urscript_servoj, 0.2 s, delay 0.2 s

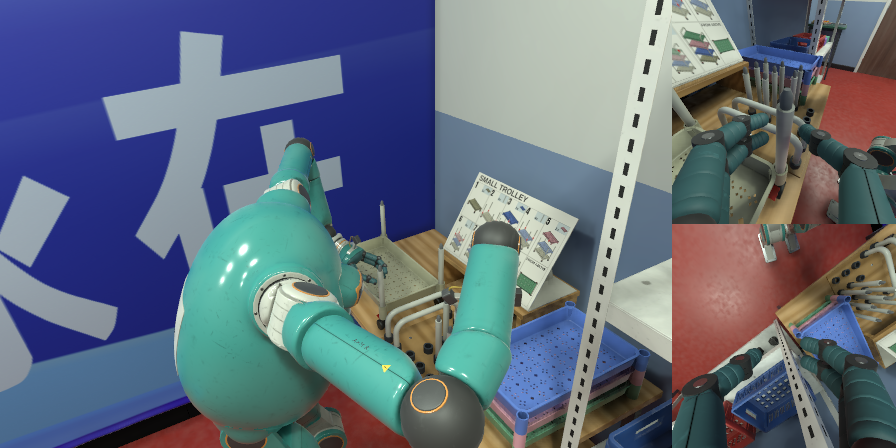R joints 84 89 -43 126 108 -92 -12, 389 -248 1027, 7 13 -99, 28 95 15, 42, tips 0 -33 146, 12 26 147, -12 26 147. L joints 41 99 -101 108 -128 -55 -91, 294 363 775, 60 -71 -36, -76 -65 1, 33, tips 0 25 146, 12 -25 147, -12 -24 146. Torso joints 441. Base. Camera 87 -877 1660, 7 88 -48, 99 -13 -10
servoj([1.4667, 1.5484, -0.7505, 2.1962, 1.8850, -1.5985, -0.2176]) # right
rq_move(170) # right
set_thumb([0.000, -0.033, 0.146]) # right
set_index([0.012, 0.026, 0.147]) # right
set_middle([-0.012, 0.026, 0.147]) # right
servoj([0.7195, 1.7242, -1.7698, 1.8915, -2.2357, -0.9554, -1.5824]) # left
rq_move(189) # left
set_thumb([0.000, 0.025, 0.146]) # left
set_index([0.012, -0.025, 0.147]) # left
set_middle([-0.012, -0.024, 0.146]) # left
set_torso([0.441])
set_base([0.000, 0.000, 0.0000])

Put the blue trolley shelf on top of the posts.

servoj([1.3652, 1.4984, -0.8153, 2.1794, 1.7307, -1.3865, -0.0133]) # right
rq_move(203) # right
set_thumb([0.000, -0.021, 0.144]) # right
set_index([0.012, 0.019, 0.145]) # right
set_middle([-0.012, 0.019, 0.145]) # right
servoj([0.6987, 1.9125, -1.7720, 1.9622, -2.3307, -1.0372, -1.4893]) # left
rq_move(191) # left
set_index([0.012, -0.024, 0.147]) # left
set_middle([-0.012, -0.024, 0.147]) # left
set_torso([0.440])
set_base([0.000, 0.000, 0.0002])
